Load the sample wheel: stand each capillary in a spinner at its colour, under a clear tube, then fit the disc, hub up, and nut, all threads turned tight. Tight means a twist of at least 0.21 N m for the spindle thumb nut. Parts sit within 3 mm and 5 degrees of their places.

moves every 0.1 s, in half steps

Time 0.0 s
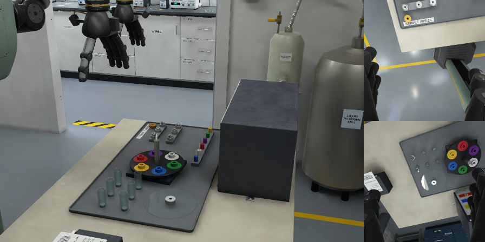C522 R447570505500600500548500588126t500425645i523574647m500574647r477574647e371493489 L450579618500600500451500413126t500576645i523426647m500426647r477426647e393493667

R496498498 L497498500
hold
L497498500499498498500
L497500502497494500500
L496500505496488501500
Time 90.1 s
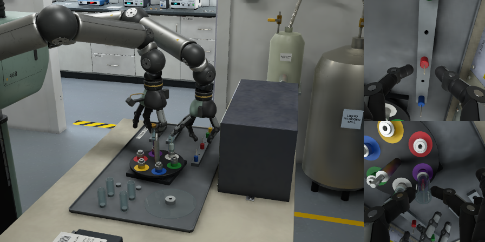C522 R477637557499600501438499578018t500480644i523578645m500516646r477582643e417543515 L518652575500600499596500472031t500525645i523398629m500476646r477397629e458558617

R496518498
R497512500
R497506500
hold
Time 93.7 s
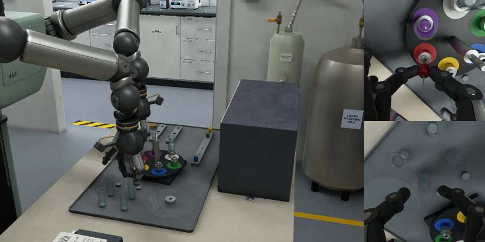C522 R462646500501600500438500578039t500470645i523602629m500527646r477603629e399544472 L465640547500600499555499417009t500514645i523422645m500487646r477422645e453541617

hold
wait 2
L500498500
R500498503 L501498502
hold
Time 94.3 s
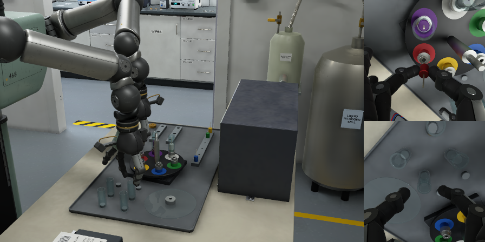C522 R463646500501600500438500578039t500470645i523602629m500527646r477603629e399544473 L465640547500600499555499417009t500514645i523422645m500487646r477422645e453541617

hold
hold
L500508503501500504500
L500516503502500506500
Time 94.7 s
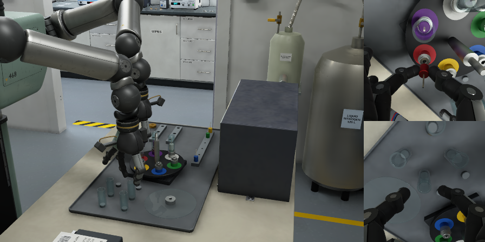C522 R463646500501600500438500578039t500470645i523602629m500527646r477603629e399544473 L466642547498600499555501417009t500514645i523422645m500487646r477422645e453542617

L500518503501500504500
L498516501
L498514501
R497498502 L500510503
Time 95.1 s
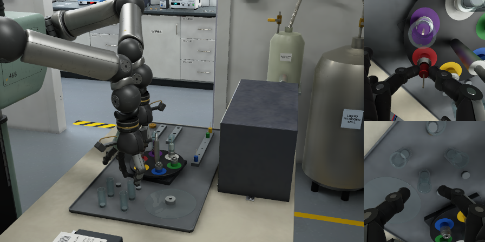C522 R463647500501600500438500578039t500470645i523602629m500527646r477603629e399544473 L466645547497600499555501417009t500514645i523422645m500487646r477422645e454544616

L498506504
hold
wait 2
L498498501
R498504501t500503500m500497500 Lt500495499m500507498
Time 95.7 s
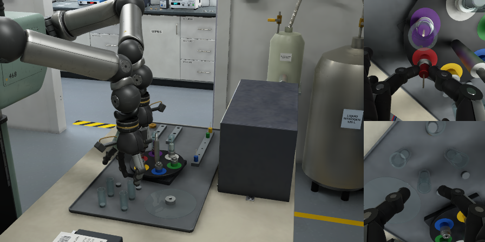C522 R463647500501600500438500578039t500470645i523602629m500527646r477603629e399544473 L466646547497600500555501417009t500514645i523422645m500487646r477422645e454545616

R498514501t500507500m500494500 L498498501500498500500t500501500m500501500
R497522502t500510500m500491500 L498498501500496500500m500499500
R497524502t500501500m500499500
R498518501498500501500t500504499i500499502m500493498r500498501e511506511 Lt500501499m500499499
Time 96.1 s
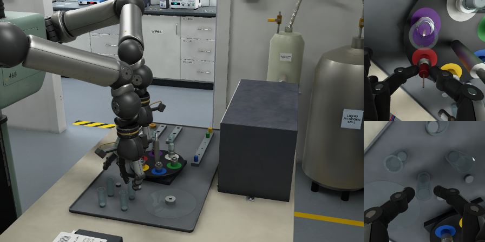C522 R463652500500600500438500578027t500476645i523602629m500521646r477603629e400547472 L466646547497600500557502418013t500516645i523422645m500485646r477422645e454545615

R498512501t500502500i500501500m500498500r500499500 Lt500501500
R500504503500500500500t500504500m500496500r500501499 L498496504t500506500i500498499m500495500r500498499
Rt500504500m500498501r500502499 L497490502t500509500i500487493m500492500r500488493
Rt500501500m500499500 L498474504500496500500i500483489m500493501r500483491
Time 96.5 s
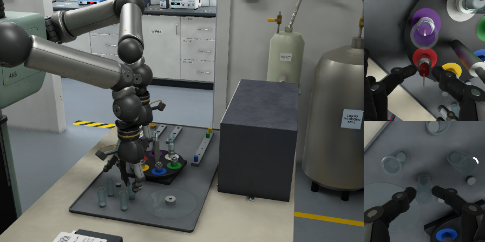C522 R463653500500600500438500578021t500479645i523602630m500518646r477603628e401547474 L466644547497600500557502418024t500522645i523415642m500480646r477416642e454544616

R498496501t500504499i500499501m500493498r500497503 L501452507500492500500t500505500i500484489r500484490
R498486501t500507497i500495504m500488495r500494505 L508442527500488500500i500489492r500488491
R497470502t500508497i500492506m500487495r500493506 L518444557502482499500i500491493r500495496
R498452514t500509497i500493505m500487495r500494505 L537456580502478499500r500493494e501474567
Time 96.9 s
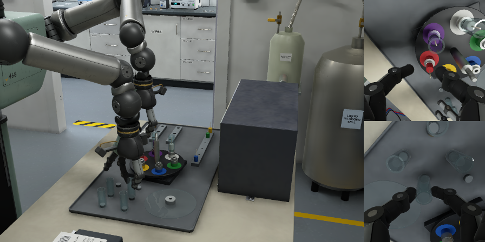C522 R463649500500600500438500578018t500480644i523596635m500516645r477597634e400546473 L469633556497600500566502425030t500525645i523400631m500477647r477403634e453539623

R501436534i500494505r500494505 L553478588500478500500r500493493e503486569
R503430556i500493504r500494505 L568496584500478500500i500498498r500496496
R502436574i500493504r500494504 L577508574500480500500r500496496
R503440589i500494504 L586516565502478499500r500498498
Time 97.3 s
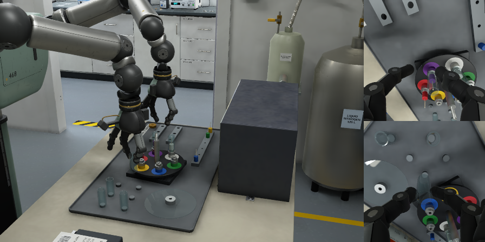C522 R463634513500600500438500578018t500481644i523588640m500516645r477590639e401538478 L485633573497600499578502437030t500525645i523398629m500477647r477402633e454538637

R502448594i500493504r500497502 L590522557500478497500
R503454596i500493504r500496503 L592526553500478497500
R503460599e526482566 L589530553500478497500r500498498
R503468596i500497502r500499501e525484569 L586534552500480497500
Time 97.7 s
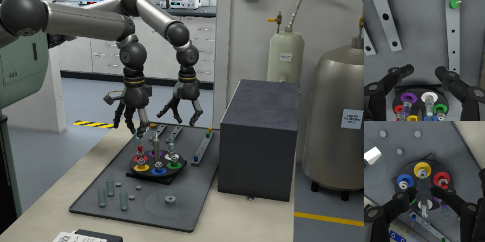C522 R465625535500600500438500578018t500481644i523581644m500516645r477587642e406533491 L506640585498600499587501451030t500525645i523397629m500477647r477403634e457544638

R500480586i500497501r500502499e522490564 L583536555500480497500
R499492564e515492552 L576538553500478497500
R498502540e509494538 L565538548500478497500
R498506517e506498521 L546532533500482497500
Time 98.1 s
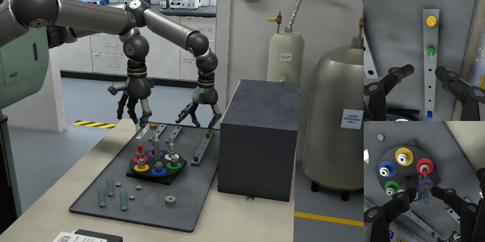C522 R466624548500600499438500578018t500481644i523578645m500516645r477589640e409531502 L522648597499600499594500466030t500525645i523397629m500477647r477404635e459553634

L526526520500484497500
L507516509502490499500
hold
R497498500 L496498501499498498500
